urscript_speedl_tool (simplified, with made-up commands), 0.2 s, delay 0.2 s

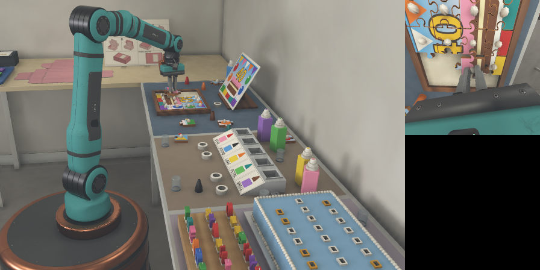R -132 649 1973, 1 100 -1, -90 0 -44, 12. Base. Camera 710, 1 41 91, 100 -2 0

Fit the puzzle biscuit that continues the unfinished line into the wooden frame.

speedl(in_tool([0.003, -0.002, -0.002, 0.00, 0.00, 0.00]), a=5)
rq_move(232)
set_base([0.000, 0.000, 0.00])
